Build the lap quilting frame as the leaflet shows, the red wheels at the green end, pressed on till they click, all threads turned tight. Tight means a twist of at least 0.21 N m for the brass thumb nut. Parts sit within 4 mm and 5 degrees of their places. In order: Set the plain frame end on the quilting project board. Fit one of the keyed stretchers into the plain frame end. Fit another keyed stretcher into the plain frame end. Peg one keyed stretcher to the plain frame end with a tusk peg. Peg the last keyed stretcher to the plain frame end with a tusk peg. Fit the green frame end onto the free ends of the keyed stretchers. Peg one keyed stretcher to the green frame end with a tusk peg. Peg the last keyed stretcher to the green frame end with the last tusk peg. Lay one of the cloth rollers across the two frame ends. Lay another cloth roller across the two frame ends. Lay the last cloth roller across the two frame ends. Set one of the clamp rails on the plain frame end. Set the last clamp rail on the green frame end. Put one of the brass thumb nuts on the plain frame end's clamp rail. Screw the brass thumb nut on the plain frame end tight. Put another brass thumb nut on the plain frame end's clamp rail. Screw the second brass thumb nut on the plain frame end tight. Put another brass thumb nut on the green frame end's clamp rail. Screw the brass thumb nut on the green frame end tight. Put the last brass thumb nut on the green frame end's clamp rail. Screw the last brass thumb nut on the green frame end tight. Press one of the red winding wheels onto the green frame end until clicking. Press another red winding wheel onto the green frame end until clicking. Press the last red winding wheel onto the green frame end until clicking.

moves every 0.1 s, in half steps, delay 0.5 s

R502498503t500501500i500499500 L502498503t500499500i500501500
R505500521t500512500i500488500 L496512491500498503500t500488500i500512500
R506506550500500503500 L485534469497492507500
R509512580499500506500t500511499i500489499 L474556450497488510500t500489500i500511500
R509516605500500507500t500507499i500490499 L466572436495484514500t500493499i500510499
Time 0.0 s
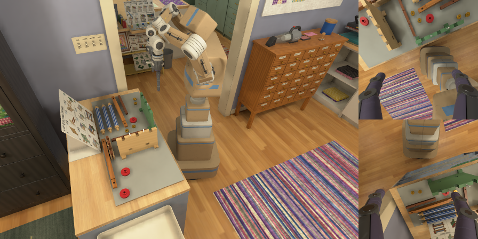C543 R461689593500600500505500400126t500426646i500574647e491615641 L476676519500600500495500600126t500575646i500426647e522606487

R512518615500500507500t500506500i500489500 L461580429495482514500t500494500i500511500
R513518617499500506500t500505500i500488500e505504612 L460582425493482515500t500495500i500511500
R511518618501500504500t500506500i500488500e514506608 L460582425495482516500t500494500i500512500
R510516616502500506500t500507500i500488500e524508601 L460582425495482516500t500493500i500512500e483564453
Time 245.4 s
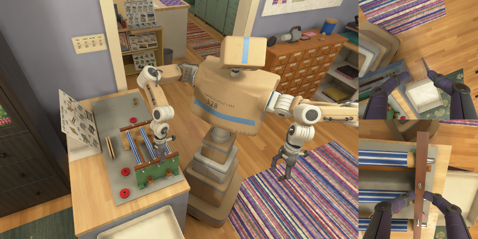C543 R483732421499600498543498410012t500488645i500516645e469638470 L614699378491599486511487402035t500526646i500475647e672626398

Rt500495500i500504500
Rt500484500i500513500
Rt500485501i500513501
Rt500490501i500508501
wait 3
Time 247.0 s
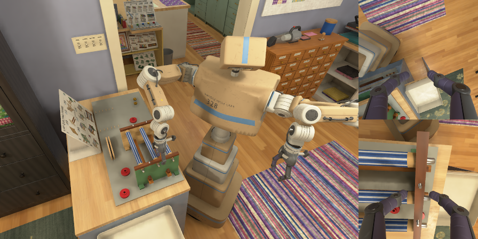C543 R483732421499600498543498410042t500471646i500529647e469638470 L614699378491599486511487402035t500526646i500475647e672626398

R453460527501444502500e495466531
R448468530503438500500e491476529
R450474529503438500500e486490525
R451482528501440502500
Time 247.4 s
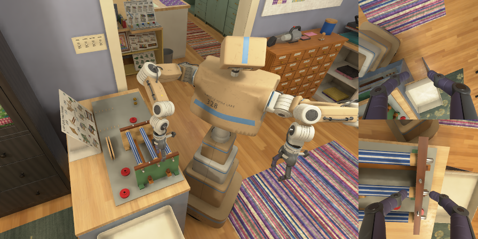C543 R482725422499600497546498411042t500471646i500529647e469634473 L614699378491599486511487402035t500526646i500475647e672626398

R456490524501446502500
R465494520501458502500e488506511
R476496515501470502500e489510505
R488498511501484502500
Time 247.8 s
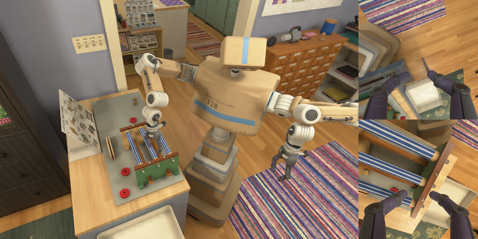C543 R473716426499600498576499435042t500471646i500529647e467627480 L614699378491599486511487402035t500526646i500475647e672626398

hold
hold
R501498502
hold
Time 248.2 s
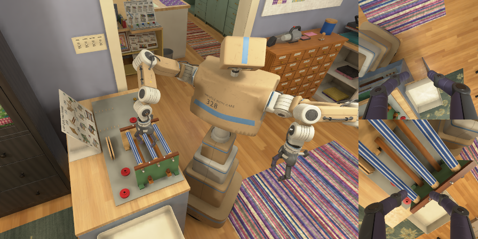C543 R463713431500600498595500470042t500471646i500529647e463626485 L614699378491599486511487402035t500526646i500475647e672626398

B498494491
B494483474
B490471457
B487462444
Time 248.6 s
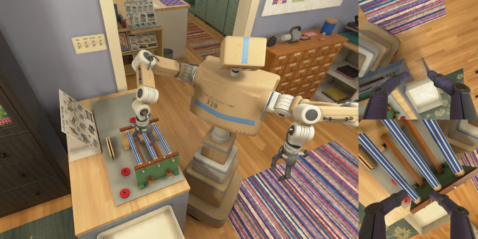C543 R462713432499600499597500475042t500471646i500529647e463626486 L614699378491599486511487402035t500526646i500475647e672626398

B484457437
B484458437
B486461442
B489470454
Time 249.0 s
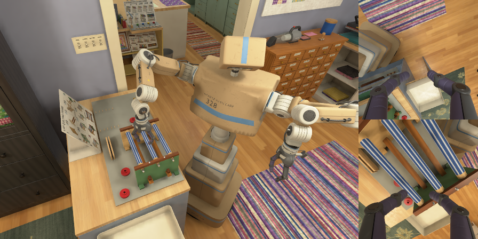C543 R459713437499600499596501471042t500471646i500529647e460626492 L609699378490599486508487401035t500526646i500475647e667626397

B494482473
hold
hold
hold
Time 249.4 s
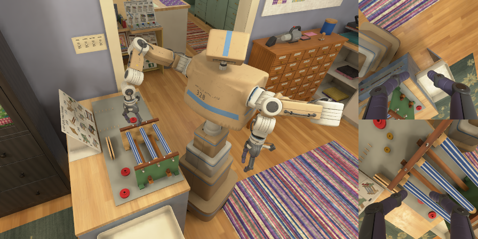C543 R438713479499600499588500453042t500471646i500529647e450626535 L573698392488599488489486402035t500526646i500475647e632626398

hold
hold
R489530515500484500500
R479562525500466500500e475544506
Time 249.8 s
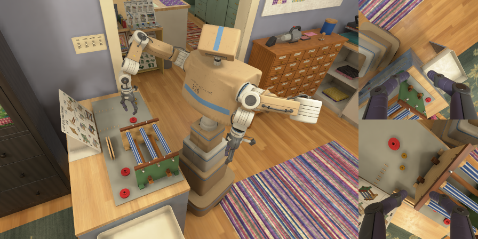C543 R433713493499600499585500447042t500471646i500529647e449626544 L562698398488599489482486403035t500526646i500475647e624626399

R470590534500452500500e463570514
R465604537500446500500e463586517
R462612543500442500500e467592516
R462610543500440500500e477586512
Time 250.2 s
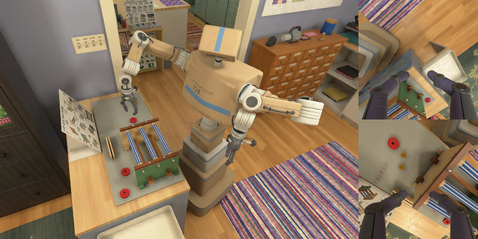C543 R433714493499600499586501448042t500471646i500529647e449627544 L563699397487599489482486403035t500526646i500475647e624626400

R463606541500442500500e483580510
R468598538500446500500e488574504
R476574528500458503500e494554499
R484554522500470503500e499540498
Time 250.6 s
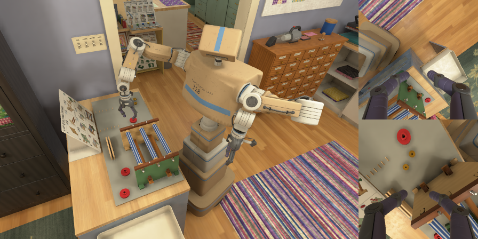C543 R426734499500600500598500481042t500471646i500529647e441644548 L562699397487599489482487403035t500526646i500475647e624626400

R493524510
R498506504498496501500
hold
hold
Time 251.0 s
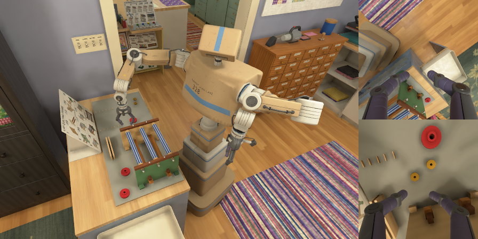C543 R419756507501600500598499521042t500471646i500529647e439658550 L562698397487599489482486403035t500526646i500475647e624626399

hold
hold
R501518502
R501540502
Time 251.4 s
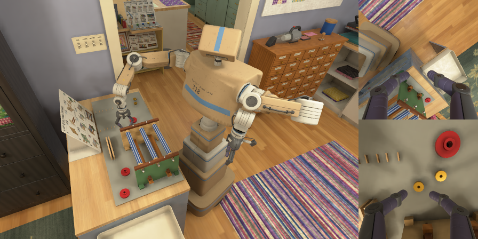C543 R417761509500600500595500530042t500471646i500529647e439661550 L562698397487599489482486403035t500526646i500475647e624626400

R501550502 L501498502
R501542502
R503524500
hold
hold
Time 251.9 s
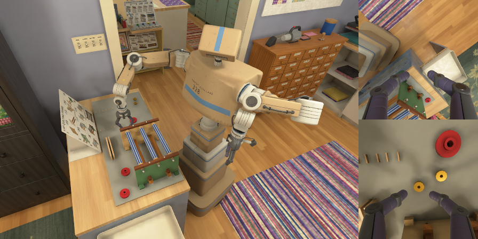C543 R417763509500600500595500530042t500471646i500529647e439662550 L563699397487599489482487403035t500526646i500475647e624626400

hold
hold
Rt500505500i500495500
hold
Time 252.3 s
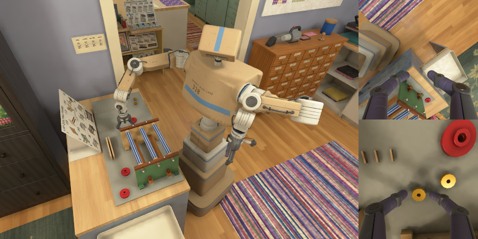C543 R417772509500600500595500530042t500471646i500529647e440668547 L562699397487599489482487403035t500526646i500475647e624626399

Rt500505500i500495500
Rt500505500i500495500
Rt500505500i500495500
Rt500505500i500495500
Rt500505500i500495500
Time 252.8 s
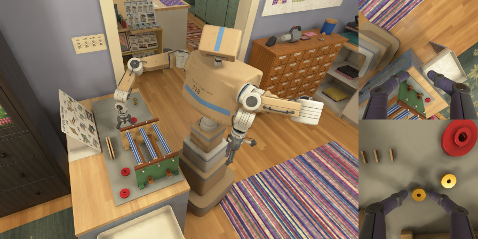C543 R417772509500600500595500530038t500473646i500527647e440668547 L562699397487599489482487403035t500526646i500475647e624626400

Rt500501500i500499500
Rt500505498i500492497
Rt500510496i500484494
R501494502t500513495i500480492
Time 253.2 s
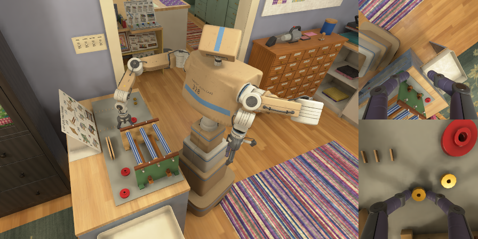C543 R417772509500600500595500530026t500480646i500522647e440668547 L562699397487599489482487403035t500526646i500475647e624626400

R501472502500498500500t500513495
R503444500500494500500t500513495i500481493
R508416494500478500500
R513394488500460500500e498442511
R515382484502444499500e502434503
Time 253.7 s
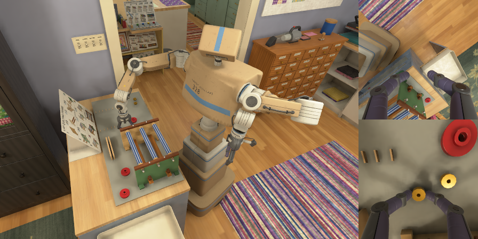C543 R417772509500600500595500530022t500481646i500520646e440668547 L562699397487599489482487403035t500526646i500475647e624626399

R519378482502432499500e509424496
R519374479502428499500
R522380479502428499500
R521406478500430500500
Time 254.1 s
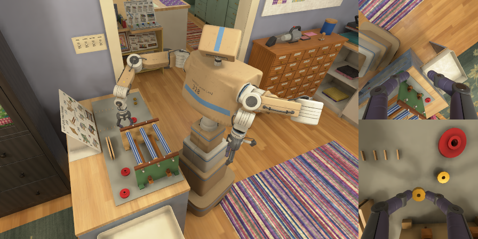C543 R418762508500600500593500537022t500481646i500520646e439661550 L562699397487599489482487403035t500526646i500475647e624626400

R519432479500428500500
R520464480502428499500
R520486480502430499500
R519496479500430500500
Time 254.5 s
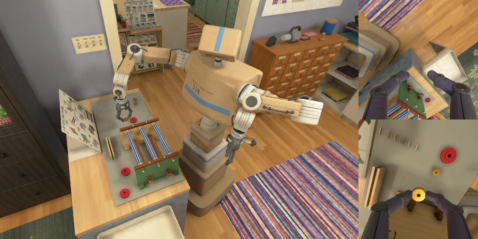C543 R421734504500600500563500578022t500481646i500520646e441642550 L562699397487599489482487403035t500526646i500475647e624626400

R519496479500430500500
R519496482499430498500
R520496480499430498500
R519494479500430500500
